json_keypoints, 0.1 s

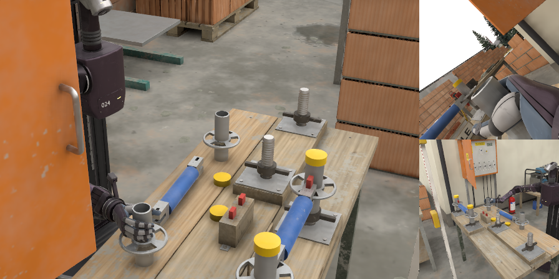R 652 -387 855, 88 47 3, 46 -88 9, 54, tips 13 7 105, 18 73 106, 4 74 105, -10 75 102, -23 77 91. Base. Camera 1476 -1265 1744, -52 70 -48, 80 60 1
{"arm": {"points": [545.7, -443.0, 851.7, 634.6, -354.3, 852.1, 668.9, -419.7, 858.8], "thumb": [12.8, 6.8, 104.9], "index": [17.6, 73.3, 105.6], "middle": [3.5, 73.8, 105.1], "ring": [-10.3, 75.4, 102.2], "little": [-22.7, 76.8, 91.0]}, "base": [0.0, 0.0, 0.000]}

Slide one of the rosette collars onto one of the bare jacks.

{"arm": {"points": [546.1, -442.6, 851.9, 634.3, -352.5, 852.2, 670.0, -420.6, 859.1], "thumb": [12.8, 4.4, 104.9], "index": [17.6, 74.3, 105.5], "middle": [3.5, 74.5, 105.0], "ring": [-10.4, 75.2, 102.2], "little": [-23.7, 75.8, 91.0]}}
